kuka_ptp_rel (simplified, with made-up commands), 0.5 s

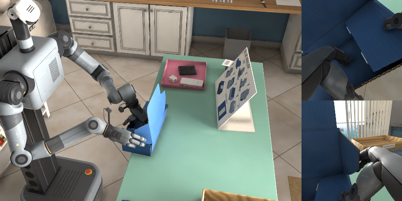R joints 1 20 -34 114 -26 -51 94, 582 -89 889, 53 48 -70, 81 -53 26, 60, tips 17 7 123, 27 82 125, 6 85 124, -13 41 66. L joints 30 23 -44 104 24 -96 58, 523 52 819, -33 -3 -94, -94 -6 33, 96, tips 17 12 122, 29 -103 125, 6 -103 125, -13 -40 66. Torso joints 632. Base. Camera 912 -1077 1985, -20 74 -64, 97 25 -2

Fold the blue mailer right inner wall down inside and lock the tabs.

R: PTP_REL {A1 -0.17, A2 -0.25, A3 -0.52, A4 -0.95, A5 -1.50, A6 1.34, A7 0.24}
R: GRIP(59.3)
R: SET_thumb({thumb_x -0.5, thumb_y 0.8, thumb_z 1.0})
R: SET_index({index_x 0.1, index_y 2.9, index_z 0.3})
L: PTP_REL {A1 -0.23, A2 -0.99, A3 0.85, A4 -3.24, A5 3.49, A6 0.36, A7 -1.79}
L: SET_thumb({thumb_x -0.6, thumb_y -2.3, thumb_z 0.4})
